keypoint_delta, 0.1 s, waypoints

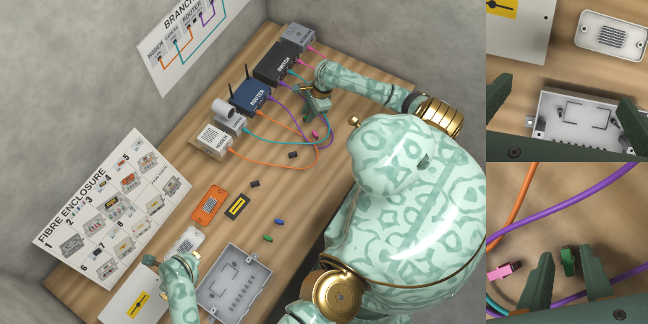R 80 1270 800, -32 94 -12, -34 0 94, 28. L -300 1145 230, -22 96 16, 58 0 81, 110. Base. Camera 1303, -10 89 44, 99 11 0

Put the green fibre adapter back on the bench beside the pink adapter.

R502463500499500501499500501 L500500500 B500500500
